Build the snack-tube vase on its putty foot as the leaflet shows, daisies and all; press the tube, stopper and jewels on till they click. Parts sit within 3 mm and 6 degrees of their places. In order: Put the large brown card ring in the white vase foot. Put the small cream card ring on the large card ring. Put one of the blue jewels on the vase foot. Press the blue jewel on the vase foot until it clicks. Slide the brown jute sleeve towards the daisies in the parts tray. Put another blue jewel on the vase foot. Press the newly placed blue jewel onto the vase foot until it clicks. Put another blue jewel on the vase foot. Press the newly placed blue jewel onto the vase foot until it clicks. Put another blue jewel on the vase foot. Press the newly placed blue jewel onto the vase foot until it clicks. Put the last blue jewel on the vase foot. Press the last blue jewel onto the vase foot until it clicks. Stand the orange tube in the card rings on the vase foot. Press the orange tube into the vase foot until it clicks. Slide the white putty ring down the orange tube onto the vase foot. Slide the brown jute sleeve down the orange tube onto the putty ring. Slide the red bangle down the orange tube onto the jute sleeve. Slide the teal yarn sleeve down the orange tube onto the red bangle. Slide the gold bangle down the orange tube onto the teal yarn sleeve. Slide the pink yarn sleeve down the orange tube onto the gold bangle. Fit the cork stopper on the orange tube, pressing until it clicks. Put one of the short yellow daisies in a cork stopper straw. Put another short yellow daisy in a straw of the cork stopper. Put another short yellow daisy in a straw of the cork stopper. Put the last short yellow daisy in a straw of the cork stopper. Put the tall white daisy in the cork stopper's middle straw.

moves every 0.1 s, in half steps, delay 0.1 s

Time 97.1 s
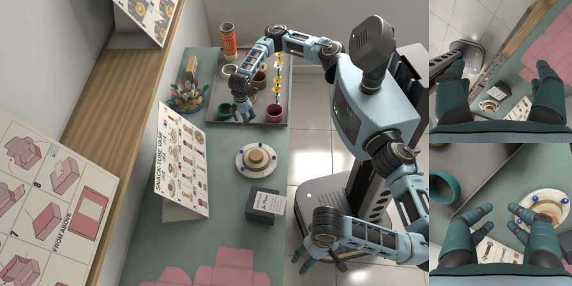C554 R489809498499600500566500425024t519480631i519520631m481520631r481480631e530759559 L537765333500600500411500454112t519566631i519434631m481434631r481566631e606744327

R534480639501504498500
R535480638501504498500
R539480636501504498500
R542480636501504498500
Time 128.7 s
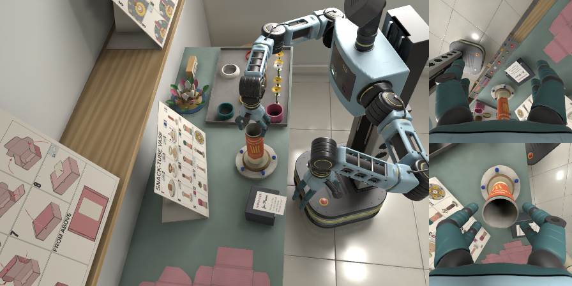C554 R499777459500600500589500454071t519456631i519543631m481543631r481456631e524734530 L544766382500600500411500454112t519566631i519434631m481434631r481566631e612744376

Rt500506500i500495500m500494500r500506500
R503498503t500512500i500489500m500488500r500512500
Rt500512500i500489500r500512500
Rt500512500i500489500m500488500r500512500
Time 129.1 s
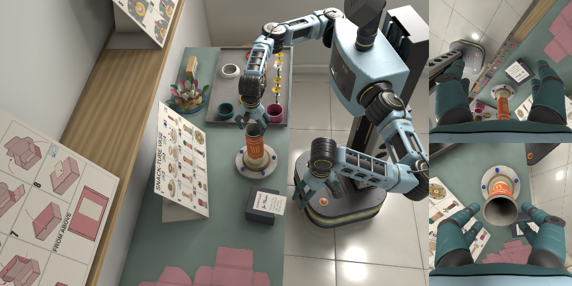C554 R499776459500600500589500454062t519461631i519540631m481539631r481460631e524734530 L544766382500600500411500454112t519566631i519434631m481434631r481566631e612744376

Rt500504499i500494499m500494499r500506499
Rt500516496i500476494m500476494r500524494
Rt500504499i500493499m500493499r500506499
Rt500515496i500478493m500478493r500522493
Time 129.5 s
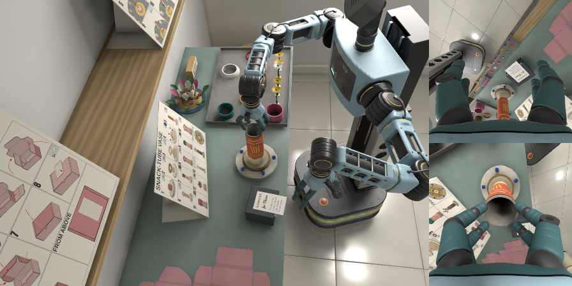C554 R499776458500600500589500454038t519473630i519527630m481526630r481474630e524734530 L544766382500600500411500454112t519566631i519434631m481434631r481566631e612744376

R502500504t500494502i500507502m500508502r500492502
R502504504t500494502
R502510504r500487504
R503514503
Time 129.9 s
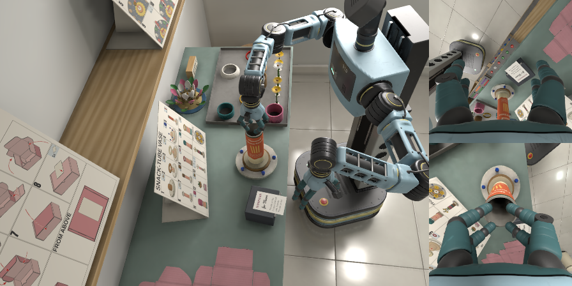C554 R499776459500600500589500454027t519477630i519520629m481520629r481480629e524734530 L544766382500600500411500454112t519566631i519434631m481434631r481566631e612744376

R503516503
R503516503
R500520503
R500520503i500502501
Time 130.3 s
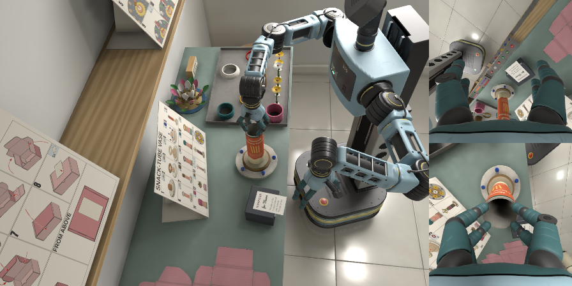C554 R499777459500600500589500454035t519474631i519525631m481525631r481474631e524734530 L544765382500600500411500454112t519566631i519434631m481434631r481566631e612744376

Ri500503501m500502501
hold
hold
R499492510498500499500r500498501
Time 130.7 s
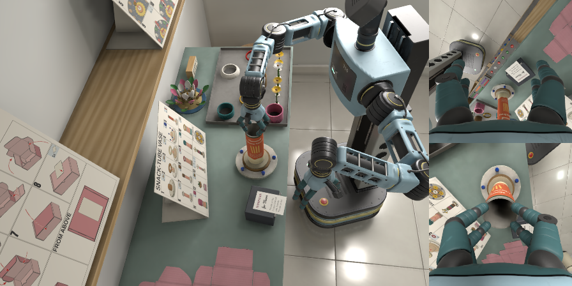C554 R499777459499600500589500454036t519473631i519525630m481525630r481474631e524735530 L544766382500600500411500454112t519566631i519434631m481434631r481566631e612744376

R496470523497500500500t500493501i500511501m500510501r500491501
R490456555492500503500t499478500i500525500m500524500r500477500
R488456587485500508500t500470500i500531500m500531500r500470500
R484478618480500512500t500472499i500530499m500530499r500470499
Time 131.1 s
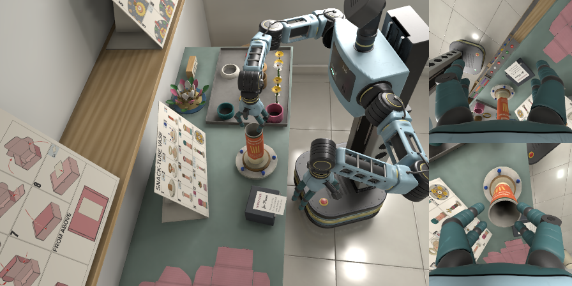C554 R498773463498600497589500454062t518461632i519539632m481539632r481462632e522733535 L544766382500600500411501454112t519566631i519434631m481434631r481566631e612744376

R482504635478502513500t500481499m500520499
R478524639477502512500i500510499r500489499
R478536639478502510500
R478544639480502512500
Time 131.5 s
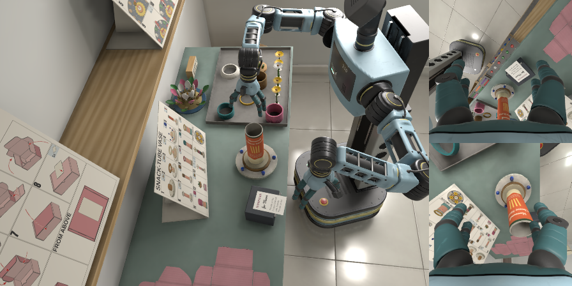C554 R494774484490598484589501453111t518436631i519563631m481563631r481437631e517735562 L544765382500600500411500454112t519566631i519434631m481434631r481566631e612744376

R478546639480502512500
R480546638480502512500
R480546638478502510500
R480548638480502512500
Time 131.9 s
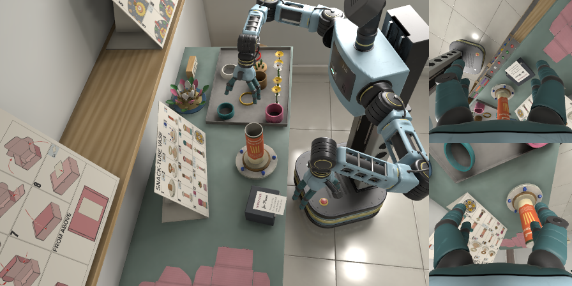C554 R490781506483594471588501452112t518436631i519564631m481564631r481436631e523743590 L544766382500600500411500454112t519566631i519434631m481434631r481566631e612744376

R480548638478502513500
R480546638478500513500
R478546637478500513500
R478546637478502513500
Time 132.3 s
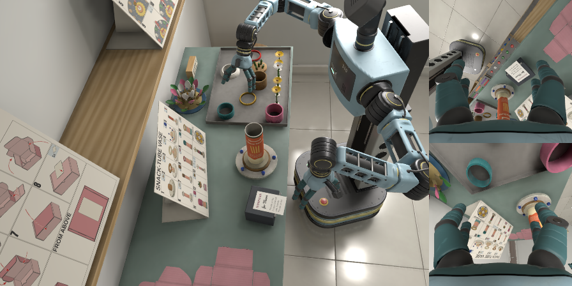C554 R486789529476588459588501452112t518436631i519564631m481564631r481436631e539749612 L544765382500600500411500454112t519566631i519434631m481434631r481566631e612744376

R478546637478502513500
R477546638478502513500
R478546637477502512500
R475548637477502512500
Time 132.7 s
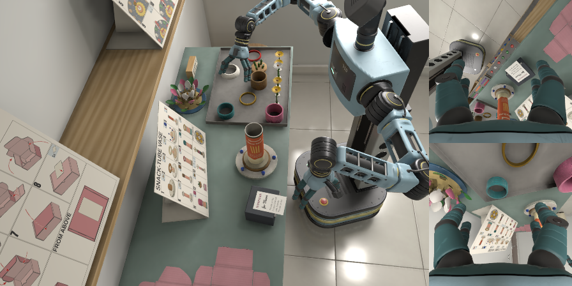C554 R481798554470579447587500451112t518436631i519564631m481564631r481436631e562749625 L544765382500600500411500454112t519566631i519434631m481434631r481566631e612744376

R475548637478502513500
R477550635478504513500
R478552634478504513500
R479558629478502513500
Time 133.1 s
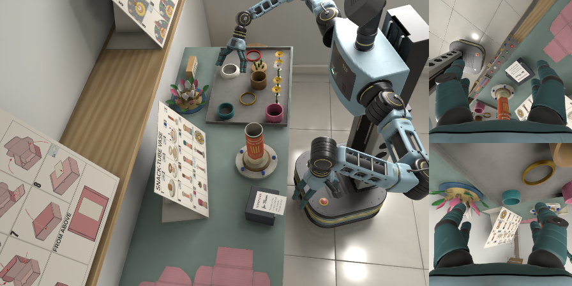C554 R478805573465570438587499450112t518436631i519564631m481564631r481436631e568748627 L544765382500600500411500454112t519566631i519434631m481434631r481566631e612744376

R480564622481502513500
R485568598485502511500
R490562567489502509500
R494544537
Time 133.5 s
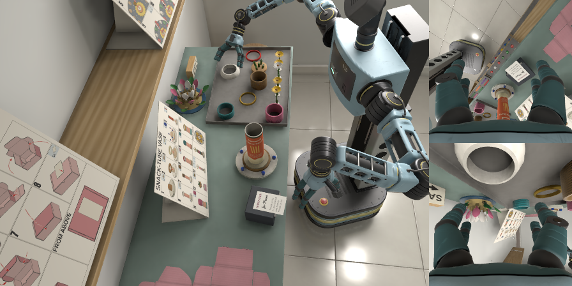C554 R474816593460561431586499450112t518436631i519564631m481564631r481436631e566750626 L544765382500600500411500454112t519566631i519434631m481434631r481566631e612744376

hold
hold
hold
hold
hold
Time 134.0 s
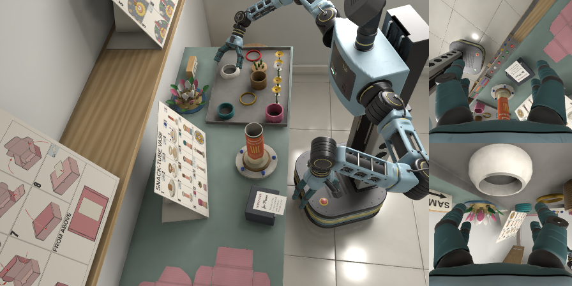C554 R473820596459559430586500449112t518436631i519564631m481564631r481436631e563752625 L544765382500600500411500454112t519566631i519434631m481434631r481566631e612744376

hold
hold
R503498497
R501498496
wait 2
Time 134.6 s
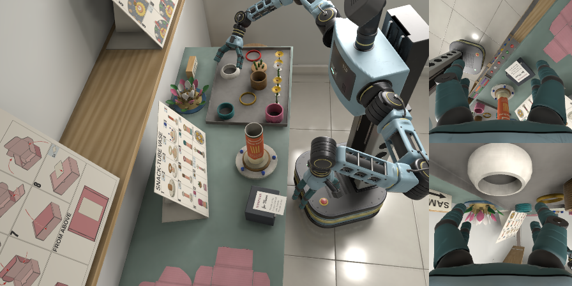C554 R473820595459559430586500449112t518436631i519564631m481564631r481436631e563752625 L544765382500600500411500454112t519566631i519434631m481434631r481566631e612744376

hold
R503520500
R503540500
R503556500
R500556500
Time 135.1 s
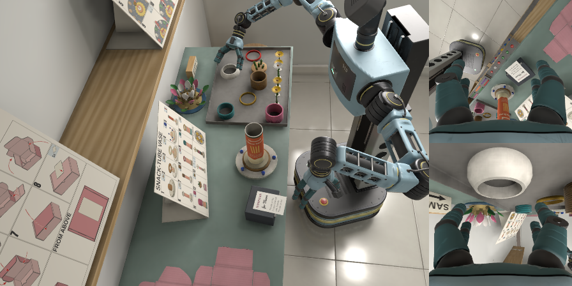C554 R474823595459559430586500449112t518436631i519564631m481564631r481436631e562753625 L544765382500600500411500454112t519566631i519434631m481434631r481566631e612744376

R501548498
R503536500
R503522500
hold
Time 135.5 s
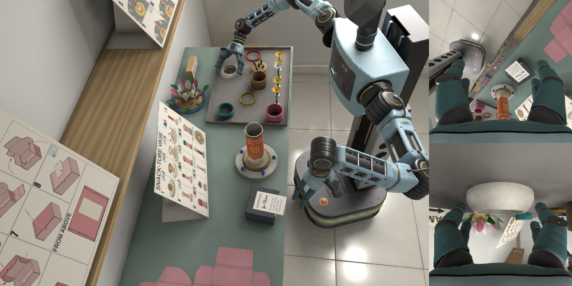C554 R473831595459559430586500449112t518436631i519564631m481564631r481436631e559756623 L544765382500600500411500454112t519566631i519434631m481434631r481566631e612744376

hold
Rt500507500i500493500m500493500r500506500
Rt500513500i500487500m500487500r500512500
Rt500513500r500512500
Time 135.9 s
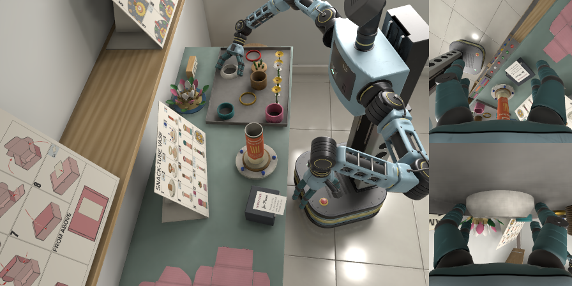C554 R473833595459559430586500449110t518437631i519563631m481563631r481437631e558757623 L544765382500600500411500454112t519566631i519434631m481434631r481566631e612744376

Ri500487501m500488500r500511500
Rt500502501i500495502m500498501r500501501
Rt500506502i500488503m500494502r500505502
Rt500511502i500482503m500490502r500510502
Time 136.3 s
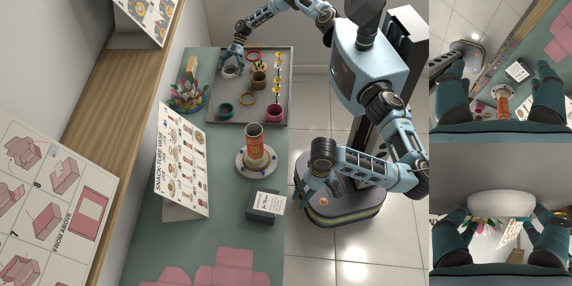C554 R473833595459559430586500449096t518445630i519558630m481549631r481449631e558757623 L544765382500600500411500454112t519566631i519434631m481434631r481566631e612744376

Ri500481502m500488501r500512501
Rt500513501i500480502m500489500r500511500
Ri500479502
hold
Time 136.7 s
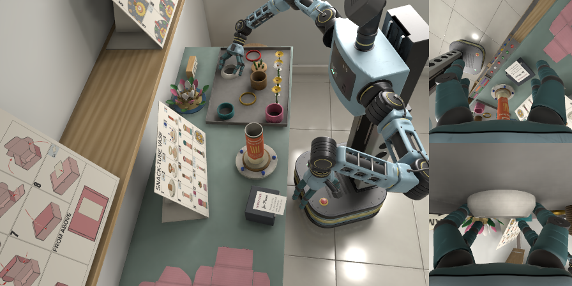C554 R473833595459559430586500449095t518446631i519557631m481540633r481459633e558757623 L544765382500600500411500454112t519566631i519434631m481434631r481566631e612744376

hold
hold
R501482498
R502462494
R506444474500496500500
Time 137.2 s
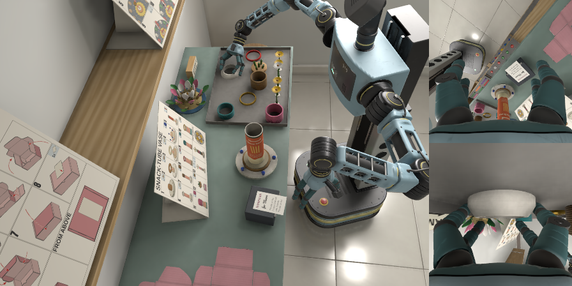C554 R473832595459559430586500449094t518447631i519557631m481536633r481462633e559757623 L544765382500600500411500454112t519566631i519434631m481434631r481566631e612744376

R512438449503492500500
R518434418504486498500
R521432395506482500500
R523432380504480498500
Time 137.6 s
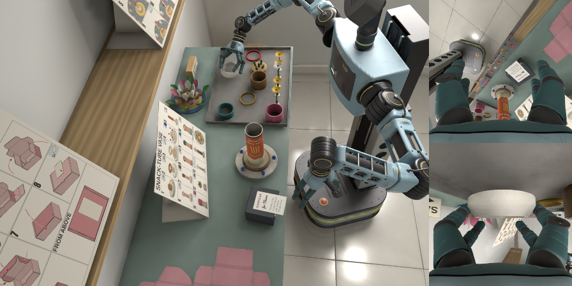C554 R475822586463561430588500453094t518447631i519557631m481536633r481462633e564752625 L544765382500600500411500454112t519566631i519434631m481434631r481566631e612744376

R524434376504480498500
R524434373504478498500
R526436375503478500500
R525436372503478500500
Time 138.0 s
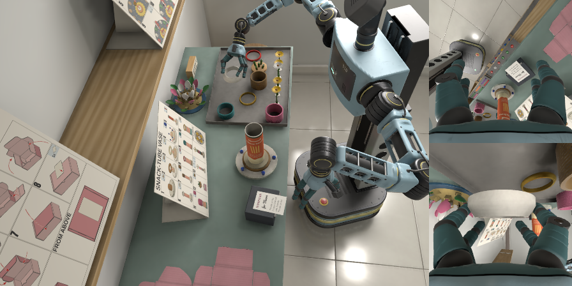C554 R479812568471563428593500462094t518447631i519557631m481536633r481462633e564751626 L544765382500600500411500454112t519566631i519434631m481434631r481566631e612744376

R525436372501478498500
R525436372501478498500
R526436375501478498500
R526438375500478500500
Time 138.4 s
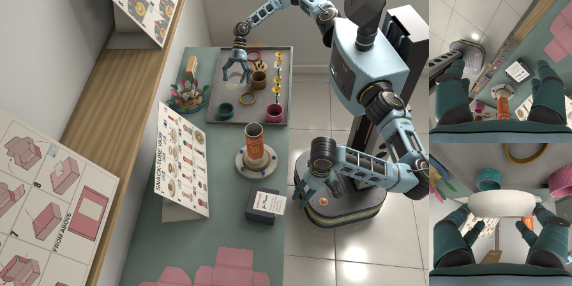C554 R483802546480564426597500474094t518447631i519557631m481536633r481462633e559752624 L544765382500600500411500454112t519566631i519434631m481434631r481566631e612744376

R526438375500478500500e432502466
R526438375500478500500
R527438373498478499500
R526438375497478500500
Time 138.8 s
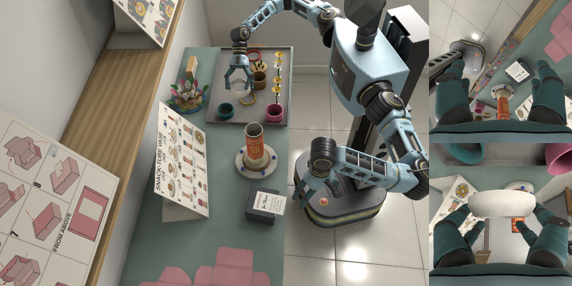C554 R487792525490565424599500487094t518447631i519557631m481536633r481462633e548753618 L544766382500600500411500454112t519566631i519434631m481434631r481566631e612744376

R526436375497480500500
R526436375497480500500
R527436373496480499500
R527438373494478500500
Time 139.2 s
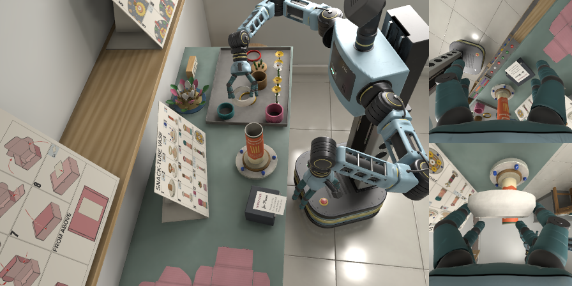C554 R491781503500564423600499499094t518447631i519557631m481536633r481462633e535752608 L544765382500600500411500454112t519566631i519434631m481434631r481566631e612744376

R526438375494478500500
R526440375494480500500
R525442372494480500500
R527452373492480501500
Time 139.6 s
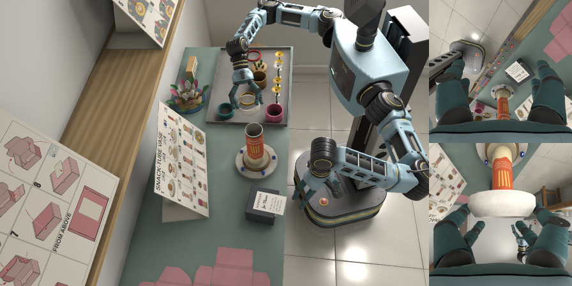C554 R495771481510562423599499512094t518447631i519557631m481536633r481462633e523750592 L544766382500600500411500454112t519566631i519434631m481434631r481566631e612744376

R526462380492482501500
R520486406492486501500
R514506438494490500500
R506514468
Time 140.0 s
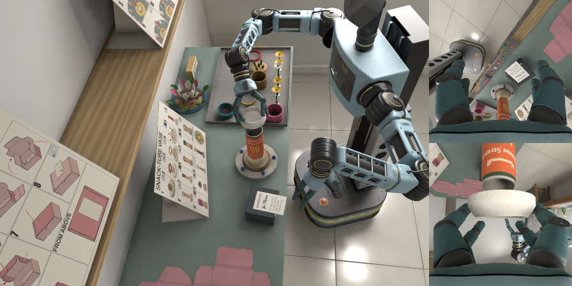C554 R499765461519560422597499523094t518447631i519557631m481536633r481462633e517748574 L544766382500600500411500454112t519566631i519434631m481434631r481566631e612744376

hold
hold
hold
R503500503
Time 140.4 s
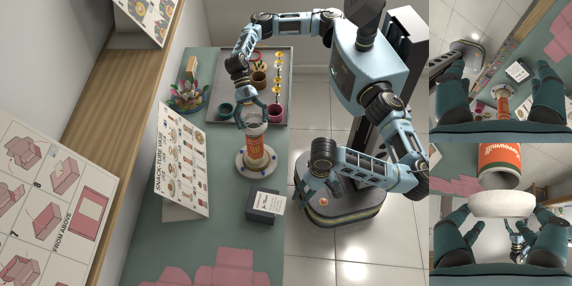C554 R499767457521559422597500525094t518447631i519557631m481536633r481462633e516749570 L544766382500600500411500454112t519566631i519434631m481434631r481566631e612744376

hold
R502504504
R500512503
R499520504
R499524504
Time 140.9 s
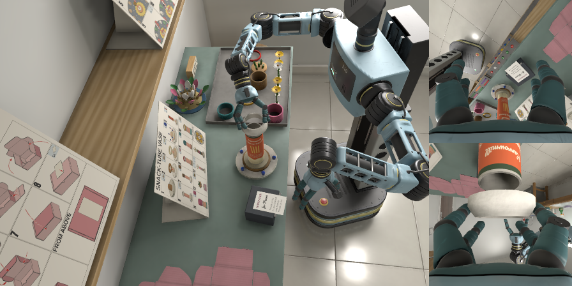C554 R499768457521559422597500525094t518447631i519557631m481536633r481462633e516750570 L544766382500600500411500454112t519566631i519434631m481434631r481566631e612744376

R499524504
R500524503
R500522503
R500522503
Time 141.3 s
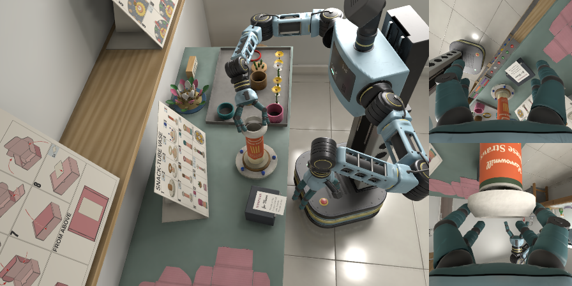C554 R499772457521559422597500525094t518447631i519557631m481536633r481462633e516752570 L544766382500600500411500454112t519566631i519434631m481434631r481566631e612744376

R500526503
R502532504e502508504
R503546503
R502560501
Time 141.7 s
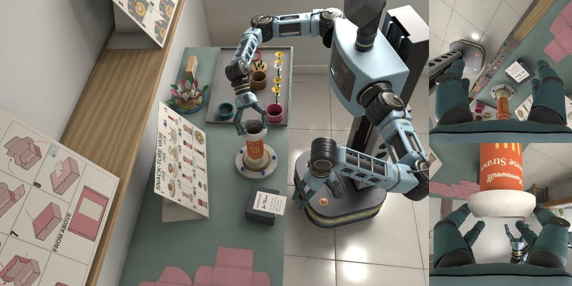C554 R499777457521559422597500525094t518447631i519557631m481536633r481462633e516754570 L544766382500600500411500454112t519566631i519434631m481434631r481566631e612744376

R502574501
R500582503
R502586504
R500588503
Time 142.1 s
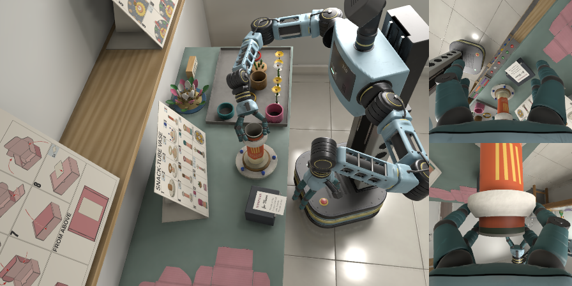C554 R499790457521559422597500525094t518447631i519557631m481537633r481462633e517760571 L544766382500600500411500454112t519566631i519434631m481434631r481566631e612744376

R500588503
R500588503
R500588503
R502588501
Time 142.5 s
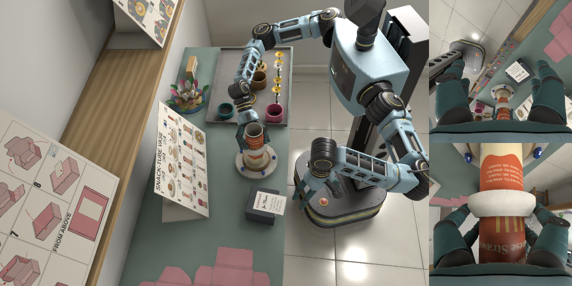C554 R499803457521559422597500526094t518447631i519557631m481538633r481462633e518766570 L544766382500600500411500454112t519566631i519434631m481434631r481566631e612744376

R502586501
R500580503502502501500
R500566503
R500548503
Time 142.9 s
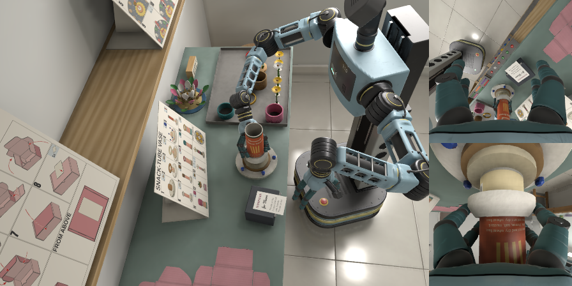C554 R499818457521559422597500525094t518447631i519557631m481538633r481462633e520773568 L544766382500600500411500454112t519566631i519434631m481434631r481566631e612744376

R500530503
R500514503
hold
hold
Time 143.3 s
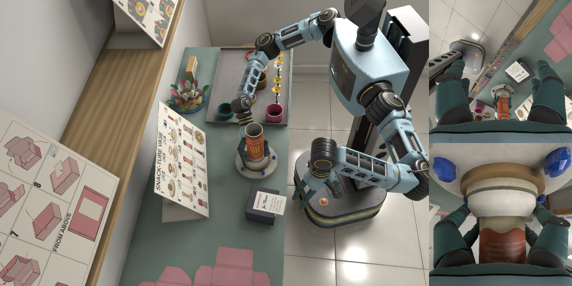C554 R499824457520559422597500525094t518447631i519557631m481538633r481462633e522776567 L544766382500600500411500454112t519566631i519434631m481434631r481566631e612744376

hold
R502500501t501509501i499485502
Rt500503500i500495501m500499500
Rt500499500i500501500m500501500r500499500
Rt499497500i500503500m500504500r500496500
Rt500495500i500505500m500506500r500494500
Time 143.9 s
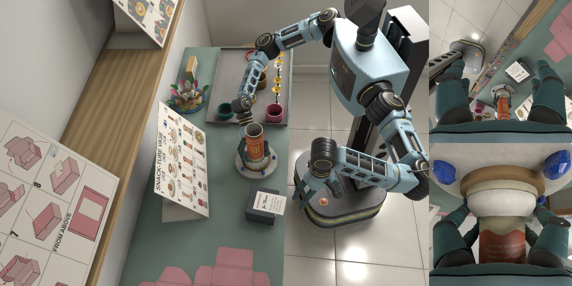C554 R499825457520559422597500525096t518446631i519558631m481539633r481462633e522776567 L544766382500600500411500454112t519566631i519434631m481434631r481566631e612744376

Rt500483498i500516496m500529498r500474499
Rt500482495i500518493m500532495r500469495
Rt500489497i500511496m500526495r500473495
Ri500502499r500485495
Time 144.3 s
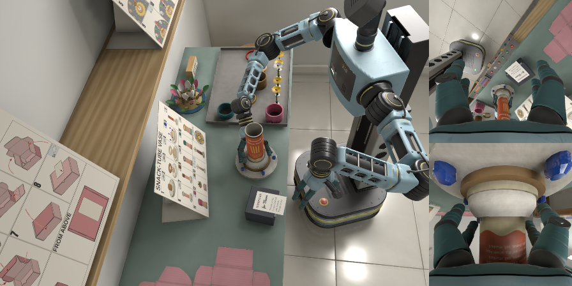C554 R499825457520559422597500525112t518431629i519571628m481560633r481443633e522776567 L544766382500600500411500454112t519566631i519434631m481434631r481566631e612744376

Rm500505497r500493497
hold
hold
hold
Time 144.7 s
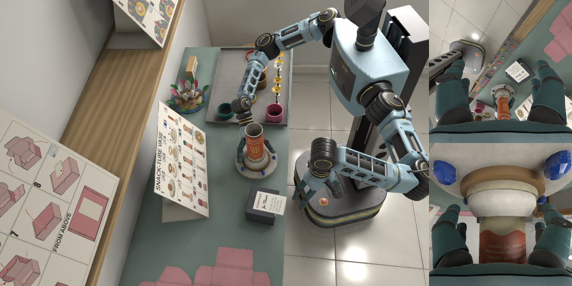C554 R499825457520559422597500525112t518428628i519573627m481573627r481428628e522776567 L544766382500600500411500454112t519566631i519434631m481434631r481566631e612744376

hold
R502498504
hold
hold
R500498503
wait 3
R496480526
R490462552498500499500
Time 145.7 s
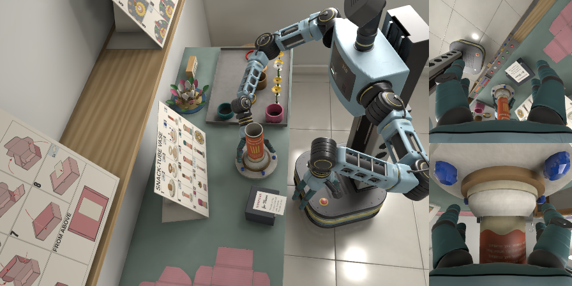C554 R499825457520559422597500525112t518428628i519573627m481573627r481427628e522776567 L544766382500600500411500454112t519566631i519434631m481434631r481566631e612744376

R485446576500502497500
R485442592502504491500t500506503i500495503m500494503r500507503
R493448607509514471500t500512503i500489504m500488504r500513503
R501458619516526448500t500512503i500489504r500512503
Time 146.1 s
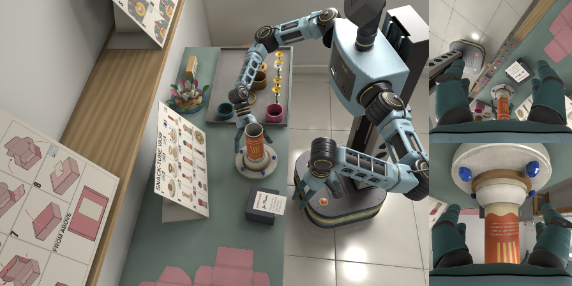C554 R496818467520559422597498523112t518429628i519572627m481572627r481428628e522772577 L544766382500600500411500454112t519566631i519434631m481434631r481566631e612744376

R509470626522536432500i500490502m500491502r500509502
R514476625525540424500t500506501i500493501m500493501r500507501
R518482621528542421500t500505500i500494500m500494500r500506500
R521486618531544421500t500505500i500495500m500495500r500505500
